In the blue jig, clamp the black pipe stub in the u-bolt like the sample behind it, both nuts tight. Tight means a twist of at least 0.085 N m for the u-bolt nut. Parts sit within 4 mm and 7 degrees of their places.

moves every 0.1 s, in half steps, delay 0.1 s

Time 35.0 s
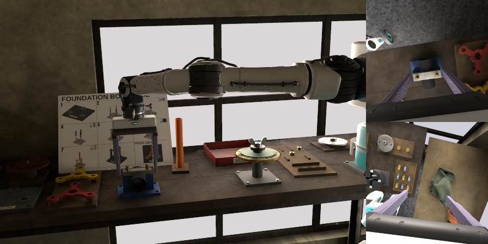C513 R750542583500600500597500523128e772488512 L462604521500600500401500484100e514527468

L508464501500500500460
L529442504500500500460
L554430508500500500460
L585442514
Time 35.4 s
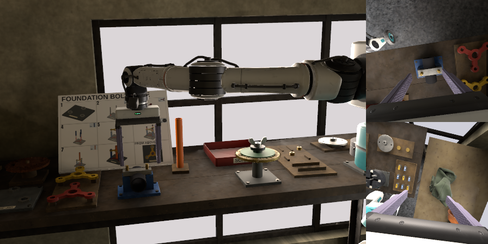C513 R750542583500600500597500523128e772488512 L466595522500600500401500484100e514527465

L610464518500502498500
L619474525500502498460
L619476529500502498467
L618476535
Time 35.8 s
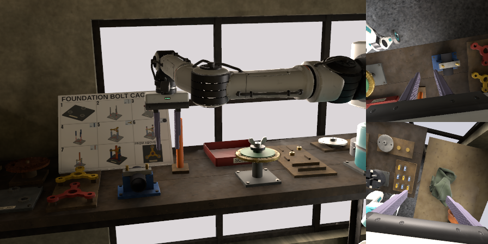C513 R750542583500600500597500523128e772488512 L489586527498600501401498485036e515529456

L617476541497502496500
L616476548
L614476550499502496500e497470549
L615478552e500460557
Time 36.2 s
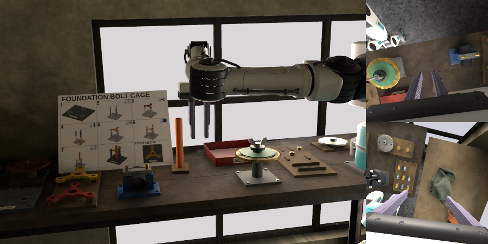C513 R750542583500600500597500523128e772488512 L514580536498600500401498486031e514527461

L613482556499502496500
L610484559500502498500
L610488563500502498500
L609492565
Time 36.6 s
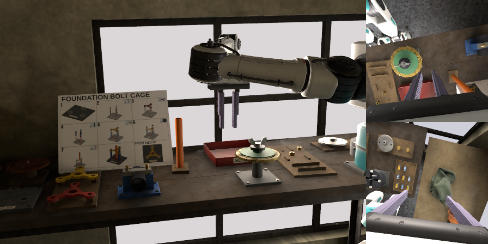C513 R750542583500600500597500523128e772488512 L538576549499600500401499487031e515518476

L607496567502502498500
L605502568e538466593
L603508570500502498500e546470594
L602516572e555480597
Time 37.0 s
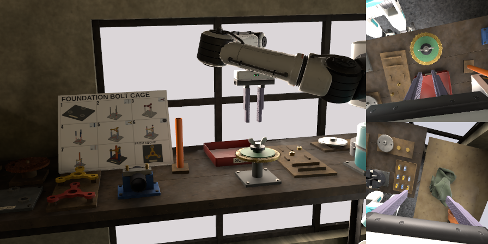C513 R750542583500600500597500523128e772488512 L562576563499600500401499489031e521510497

L600526572502502498500e563492596
L595538571e563506588
L591550568502502498500e566516581
L584564562e568524575
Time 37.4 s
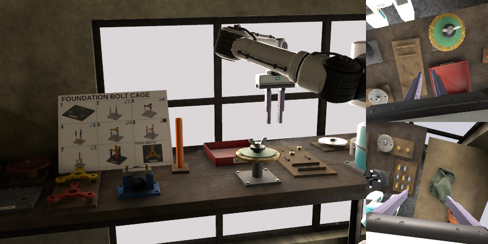C513 R750542583500600500597500523128e772488512 L583582578500600499401499490031e535508518

L577578555502502500500
L565588545
L554588535502502500500
L536570523
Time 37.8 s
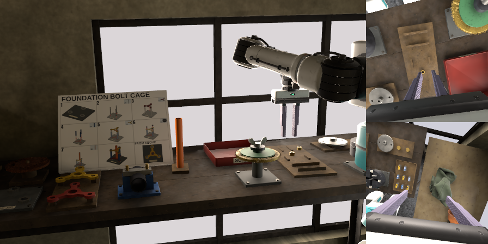C513 R750542583500600500597500523128e772487512 L598597588500600499400499491031e550515534

L518546512
L505522505
hold
hold
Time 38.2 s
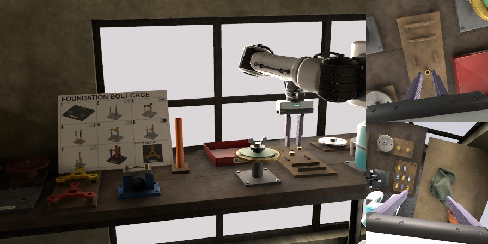C513 R750542583500600500597500523128e772487512 L603608592500600499400500491031e555522538

hold
hold
L500508500500504500500
L498520500500508500500e502506502
L498532500500508500500e505510503
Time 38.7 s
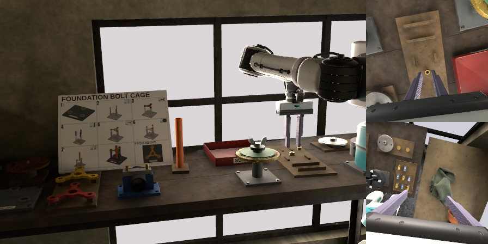C513 R750542583500600500597500523128e772487512 L603609592500600500400500494031e555522538

L498536502500508500500
L498532502
L500522500
L500510500
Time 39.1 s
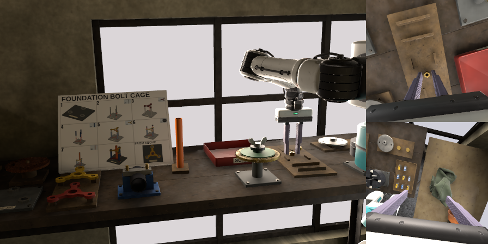C513 R750542583500600500597500523128e772488512 L603616592500600499400500498031e556525538

hold
hold
L500500500500500500469
hold
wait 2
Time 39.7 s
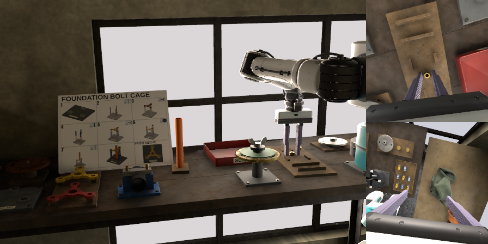C513 R750542583500600500597500523128e772488512 L603617592500600500400500498031e556526539

hold
hold
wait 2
L500484500
L500462498500498500500
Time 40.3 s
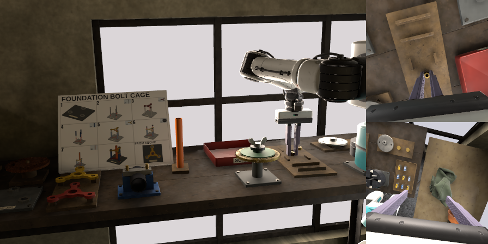C513 R750542583500600500597500523128e772488512 L603617592500600500400500498016e556526539

L495432497500480500500
L489408494500458500500e484448484
L473396482500444500500e472434472
L457398468500436500500e455438458
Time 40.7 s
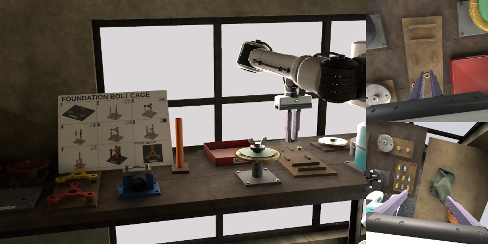C513 R750542583500600500597500523128e772488512 L601600591500600500403500477016e553519536

L438412452498432498500e441448444
L425430442498432498500
L414448438498432500500
L408460435498430500500
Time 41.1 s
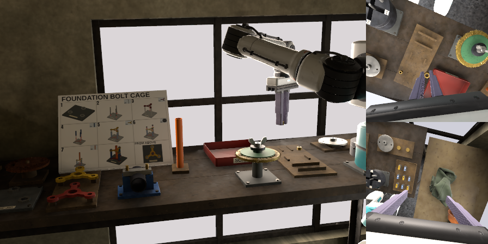C513 R750542583500600500597500523128e772488512 L587582580500600501427501432016e541507524

L401472434498430500500e436488410
L399482432498432500500
L397490434498432500500
L396494436498430500500
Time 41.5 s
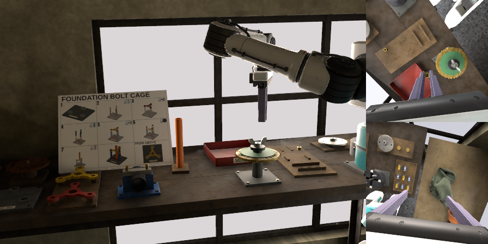C513 R750542583500600500597500523128e772488512 L566576565501600501471501404016e526505504

L396498436498430500500
L396502438498432502500e469528412
L394506441496432503500e476534417
L393508443498432500500e482540422
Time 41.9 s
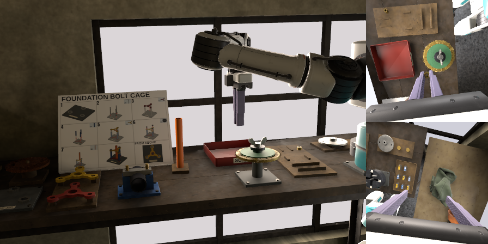C513 R750542583500600500597500523128e772488512 L543576552500600501523501403016e517511483

L391510445498432500500
L391512447498432502500
L390514449498432502500
L390514451500432502500
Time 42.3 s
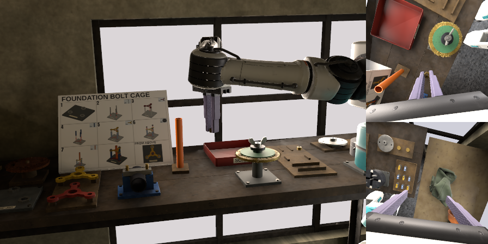C513 R750542583500600500597500523128e772488512 L519578540501600500569499428016e514521467

L388516454498432502500
L386518456498432502500
L387518458498432502500
L385520460498432502500
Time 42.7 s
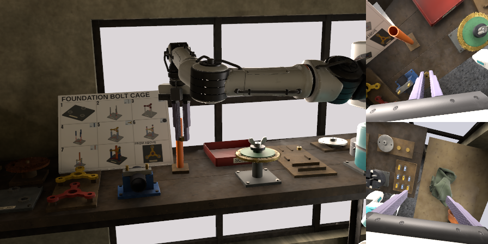C513 R750542583500600500597500523128e772488512 L495582529501600500596499472016e514527459

L384520465501432504500
L384520468501434504500
L389520472499438504500
L398518477499446504500
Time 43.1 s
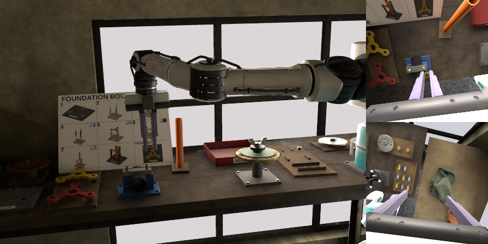C513 R750542583500600500597500523128e772488512 L470586521502600500597498523016e514527460

L423512487501468504500
L453508495
L478502499
L492500501
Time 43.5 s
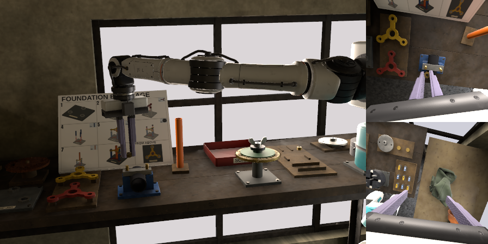C513 R750542583500600500597500523128e772488512 L456589518500600500591500542016e514524469

hold
hold
L495512509e500492516
L492526515
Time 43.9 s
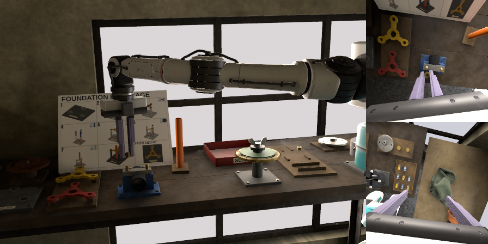C513 R750542583500600500597500523128e772488512 L455589518500600500591500542016e514524470

L494532513
L497534507
L498526502
L500516502
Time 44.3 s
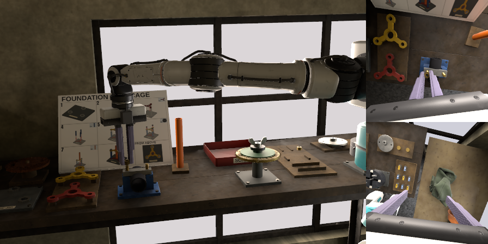C513 R750542583500600500597500523128e772488512 L454596520500600500591500542016e514524475

hold
L500502500
hold
hold
L500504500
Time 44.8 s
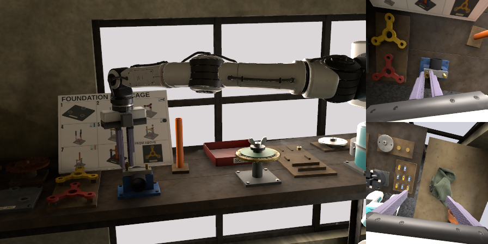C513 R750542583500600500597500523128e772488512 L454598520500600500591500542016e514525475

L500510500500508500500
L500508500500548500500
L500502498500592500500
L500502498498612500500
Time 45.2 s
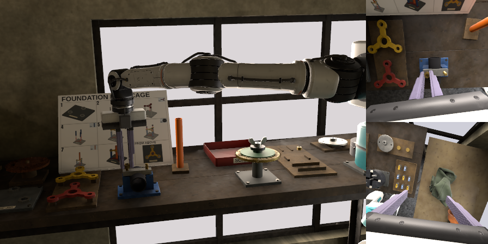C513 R750542583500600500597500523128e772487512 L454599520500600500596500527016e514525475

L500502500498616500500
L500502500500616500500e501496504
L500502498500616500500
L500502500500616500500
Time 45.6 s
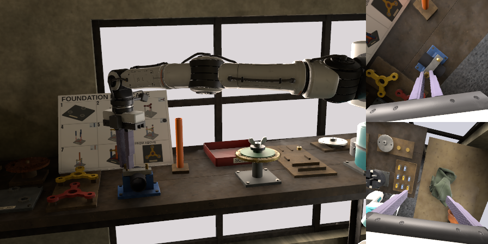C513 R750542583500600500597500523128e772488512 L454599520500600500577500436016e514525475

L500502500498616500500
L500502500498616500500
L500502500500616500500
L498502500500616500500e502496502
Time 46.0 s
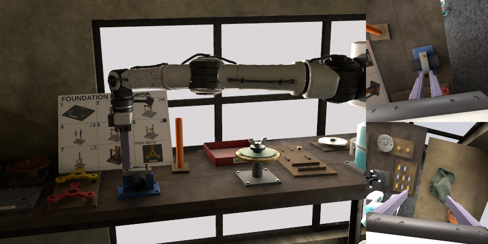C513 R750542583500600500597500523128e772488512 L454599520500600500510500401016e514526475

L500502500500616500500
L500500500500616500500
L500500500500616500500
L500500500500616500500
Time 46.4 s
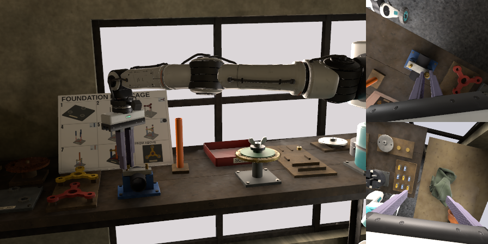C513 R750542583500600500597500523128e772488512 L454599520500600500422500437016e514526475

L500500500500616500500e502498500
L500500500500616500500
L500500500500616500500
L500500500500616500500
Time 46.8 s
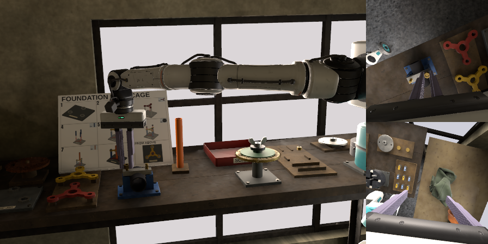C513 R750542583500600500597500523128e772488512 L454599520500600500402500520016e514526475

L500500500500614500500
L500500500500614500500e500498502
L500500500500616500500
L500500500500616500500
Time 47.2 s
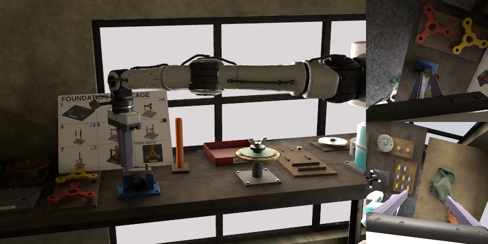C513 R750542583500600500597500523128e772488512 L454599520500600500452500588016e514526475

L500500500500608500510
L500500500500568500509
L500500500500524500500
L500500498500504500500
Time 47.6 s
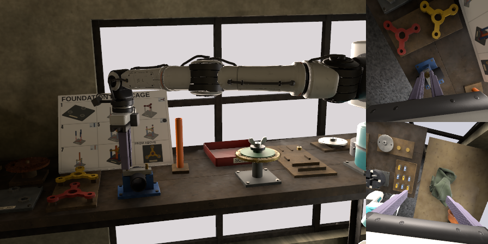C513 R750542583500600500597500523128e772488512 L454599520500600500513500599026e514527475

L500500500500492500500
L500500500500452500500e502492502
L500500500500408500500
L500498502500388500500
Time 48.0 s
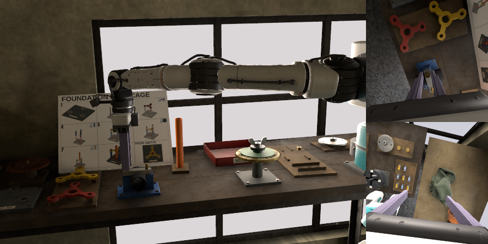C513 R750542583500600500597500523128e772488512 L454599520500600500499500600025e514526475

L500500500500386500500
L500500500500386500500
L500500500500384500500
L500500500500384500500e502494502
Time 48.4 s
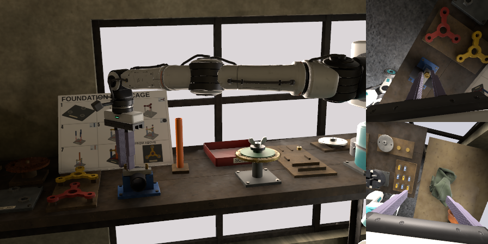C513 R750542583500600500597500523128e772487512 L454599520500600500417500556025e514526475

L500500500500386500500
L500500502500386500500
L500500500500384500500
L500500500500384500500
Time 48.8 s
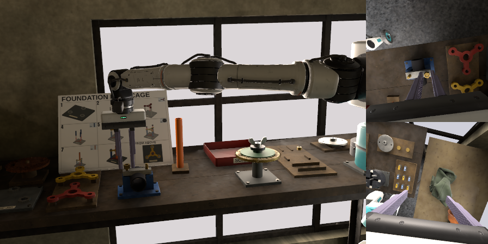C513 R750542583500600500597500523128e772488512 L454599520500600500404500472025e514526475

L500500500500386500500e502494502
L500500500500386500500
L500498500500386500500
L502500500500386500500
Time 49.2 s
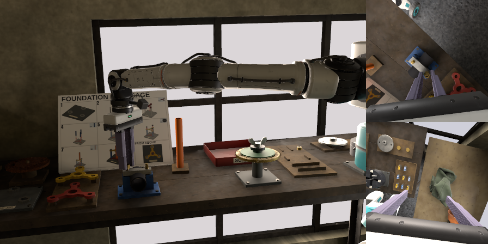C513 R750542583500600500597500523128e772488512 L454599521500600500460500408025e514525475

L500502500500384500500
L500500500500384500500
L500500500500386500500e502496500
L500500500500386500500
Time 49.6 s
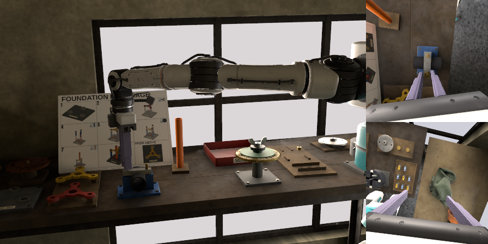C513 R750542583500600500597500523128e772488512 L454599520500600500544500410025e514526475

L500500500500386500500
L500500500500384500500
L500500500500384502500e500494498
L500500500500386502500
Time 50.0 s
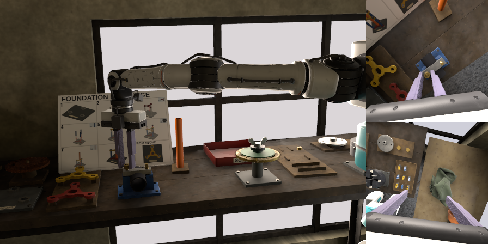C513 R750542583500600500597500523128e772488512 L454599520500600500597500477025e514526476

L500500500502394500475
L500500498500434500500
L500500500500476500500
hold
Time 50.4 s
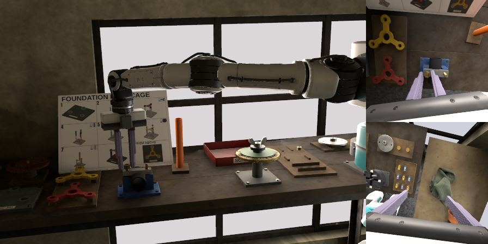C513 R750542583500600500597500523128e772488512 L454599520500600500593500537020e514525475

hold
hold
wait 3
L500500500500550500500
L500500500500598500500
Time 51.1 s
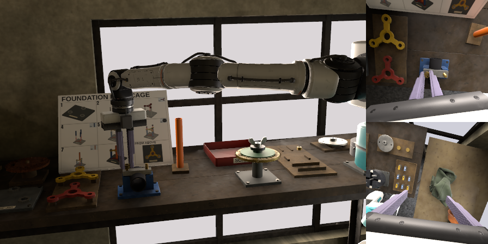C513 R750542583500600500597500523128e772488512 L454599520500600500594500533016e514525475

L500500500500614500500e500496502
L500500500500616500500
L500500500500616500500
L500500500500616500500
